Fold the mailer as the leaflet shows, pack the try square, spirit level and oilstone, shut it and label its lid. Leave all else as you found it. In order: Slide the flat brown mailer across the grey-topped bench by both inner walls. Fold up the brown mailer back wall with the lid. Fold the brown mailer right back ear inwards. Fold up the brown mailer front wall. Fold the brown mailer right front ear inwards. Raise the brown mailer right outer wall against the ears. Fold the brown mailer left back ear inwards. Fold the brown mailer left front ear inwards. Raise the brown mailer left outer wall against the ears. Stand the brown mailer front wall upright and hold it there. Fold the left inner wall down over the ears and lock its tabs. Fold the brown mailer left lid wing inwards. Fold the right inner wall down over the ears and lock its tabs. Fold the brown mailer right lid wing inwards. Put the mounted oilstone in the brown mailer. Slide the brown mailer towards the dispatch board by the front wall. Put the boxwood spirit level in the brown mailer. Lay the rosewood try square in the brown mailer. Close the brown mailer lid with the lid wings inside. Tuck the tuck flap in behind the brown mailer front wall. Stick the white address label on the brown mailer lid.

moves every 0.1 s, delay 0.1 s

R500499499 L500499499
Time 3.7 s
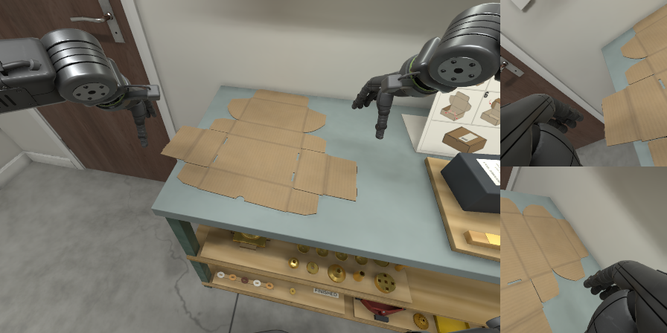C549 R561574347500600500486500599081t513490603i518589604m503590605r489590602l476588586e608506267 L445580347500600500514500401081t513510603i518411604m503410605r489410602l476412586e391529274 E492549

R500496499 L500497499
R500490499e499491501 L500490499e501491501
R500480499e499482501 L500480499e500482500
R500472499e499475501 L499471499e500475500
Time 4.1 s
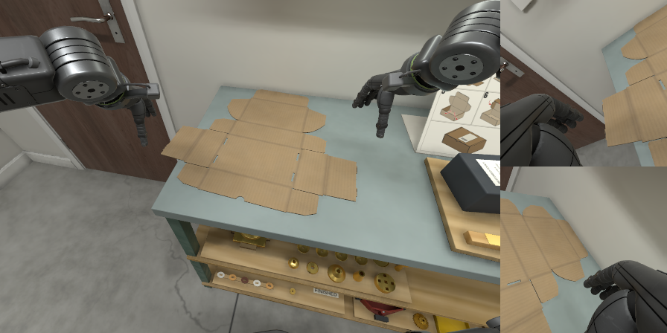C549 R561573347500600500486500599081t513490603i518589604m503590605r489590602l476588586e608505266 L445579347500600500514500401081t513510603i518411604m503410605r489410602l476412586e391528273 E492549

R500469498e500473500 L499469498e500473500
R500470498e500473501 L499471499e500473500
R500474499e499473502 L500475499e501474501
R499482499e499476504 L500482499e501478502
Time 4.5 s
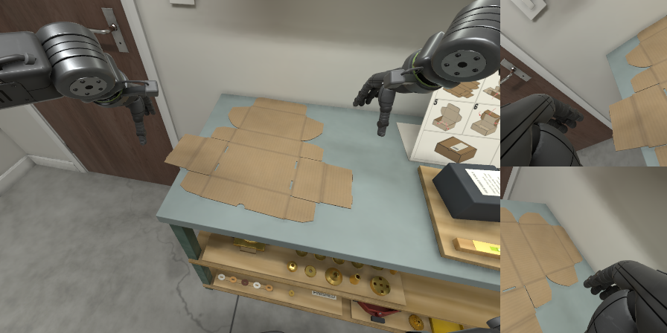C549 R561572347500600500486500599081t513490603i518589604m503590605r489590602l476588586e608507266 L445579347500600500514500401081t513510603i518411604m503410605r489410602l476412586e391529274 E492549

hold
hold
R500499499
hold
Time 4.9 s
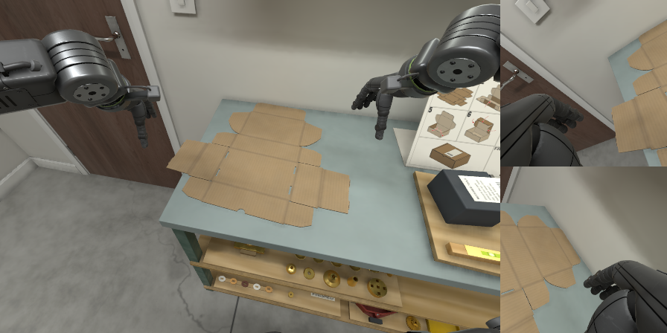C549 R561574347500600500486500599081t513490603i518589604m503590605r489590602l476588586e608506267 L445580347500600500514500401081t513510603i518411604m503410605r489410602l476412586e391529274 E492549

hold
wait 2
B497506492
B492518478
B486533461
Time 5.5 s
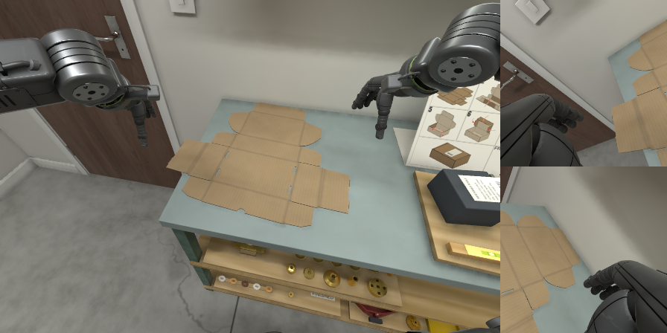C549 R560574347500600499486501599081t513490603i518589604m503590605r489590602l476588586e606506265 L445580347500600499514499401081t513510603i518411604m503410605r489410602l476412586e390528272 E492549

B482544448
B479552439
B478556435
B478556435
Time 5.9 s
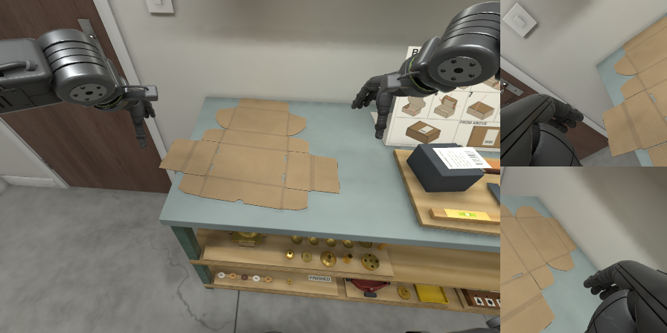C549 R560573347500600500486500599081t513490603i518589604m503590605r489590602l476588586e608506267 L445580347500600500514500401081t513510603i518411604m503410605r489410602l476412586e391529274 E492549

B480551440
B483542450
B488529464
B493515480
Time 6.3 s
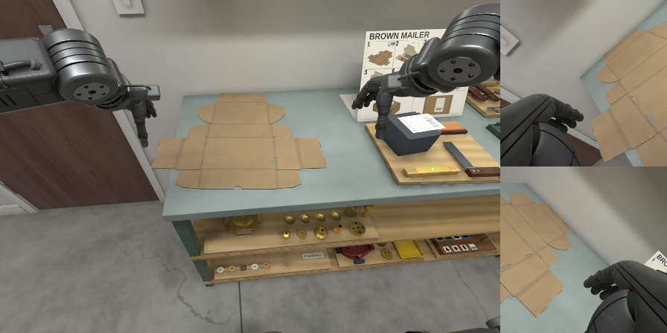C548 R561573347500600500486500599081t513490603i518589604m503590605r489590602l476588586e608506266 L445580348500600500514500401081t513510603i518411604m503410605r489410602l476412586e392529275 E492549

hold
hold
hold
hold
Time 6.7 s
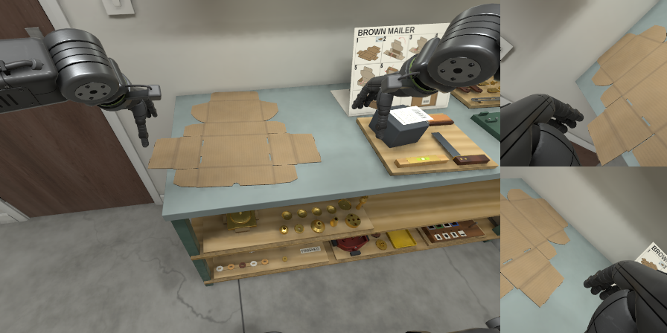C549 R561574347500600500486500599081t513490603i518589604m503590605r489590602l476588586e607506266 L445580347500600500514500401081t513510603i518411604m503410605r489410602l476412586e391529273 E492549

hold
hold
hold
hold
